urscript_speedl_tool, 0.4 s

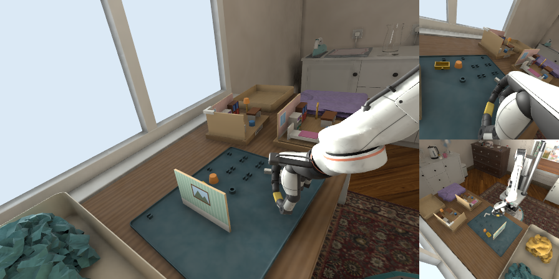R 125 455 451, -26 97 1, 4 0 100, 17, tips 25 39 155, 25 93 156, 9 63 92, -14 58 82, -31 58 75. Base. Camera 486, -7 47 88, 99 14 0

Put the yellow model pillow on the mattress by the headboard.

speedl(in_tool([-0.051, 0.190, -0.132, -0.08, 0.00, 0.34]), a=5)
rq_move(251)
set_thumb([0.000, 0.000, 0.000])
set_index([0.000, 0.000, 0.000])
set_middle([0.000, 0.000, 0.000])
set_ring([0.000, 0.000, 0.000])
set_little([-0.002, 0.003, -0.003])
set_base([0.000, 0.000, 0.000])
